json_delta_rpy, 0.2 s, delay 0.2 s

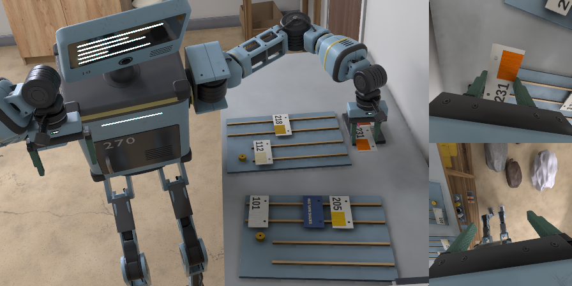R 398 -167 363, 0 0 -100, 0 -100 0, 110. L 244 679 108, 0 0 -100, -28 -96 0, 55. Base. Camera 1407 1 1088, -79 14 -59, 24 97 -9

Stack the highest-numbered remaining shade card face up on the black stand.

{"left": {"position": {"x": -45.0, "y": 18.4, "z": -0.4}, "grip": 0.43}}
